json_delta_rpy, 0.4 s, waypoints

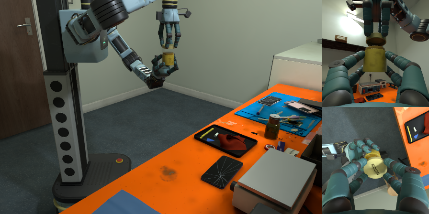R 420 -245 314, 0 -1 -100, 31 -95 1, 32, tips 19 -24 130, 19 24 131, -19 25 131, -19 -25 131. L 418 -235 244, 23 -73 65, -95 -31 0, 37, tips 18 26 130, 19 -28 131, -19 -27 131, -19 26 131. Camera 343 -1276 465, 4 92 -39, 100 -4 1

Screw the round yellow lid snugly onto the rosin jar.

{"right": {"position": {"x": 0.4, "y": 7.5, "z": -11.7}, "rotation": {"roll": 0.6, "pitch": 0.0, "yaw": 0.0}, "grip": 0.15, "thumb": {"thumb_x": -0.8, "thumb_y": 12.7, "thumb_z": -4.0}, "index": {"index_x": 0.0, "index_y": -21.9, "index_z": -7.5}, "middle": {"middle_x": 0.0, "middle_y": -22.0, "middle_z": -7.5}, "ring": {"ring_x": 0.0, "ring_y": 21.9, "ring_z": -8.5}}, "left": {"position": {"x": -0.3, "y": -0.6, "z": 0.2}, "rotation": {"roll": 0.1, "pitch": 0.0, "yaw": 0.0}, "grip": 0.20, "thumb": {"thumb_x": 0.3, "thumb_y": -29.1, "thumb_z": -12.1}, "index": {"index_x": 1.0, "index_y": 44.9, "index_z": -25.0}, "middle": {"middle_x": 1.0, "middle_y": 44.5, "middle_z": -24.9}, "ring": {"ring_x": 1.0, "ring_y": -43.0, "ring_z": -24.0}}}
